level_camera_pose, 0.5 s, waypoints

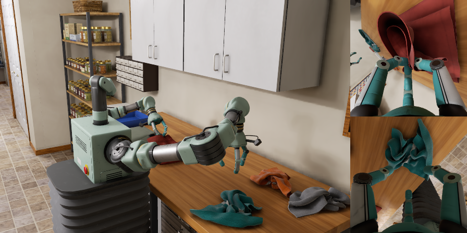R 238 555 1220, 0 100 0, -84 0 -54, 74, tips 0 -45 146, 39 22 146, -39 22 147. L -76 655 1859, 39 71 -59, -38 71 59, 4, tips 0 12 144, 7 -4 142, -8 -6 143. Base. Camera 765, 0 28 96, 100 -1 0
R560639555500600500416500446074t500500500i500500500m500500500 L481664715539571441462571559004t500500500i500500500m500500500 B500500500

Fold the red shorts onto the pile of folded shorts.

R560639555500600501416500446074 L481664715539570440462571559013t500480487i477513482m524516480
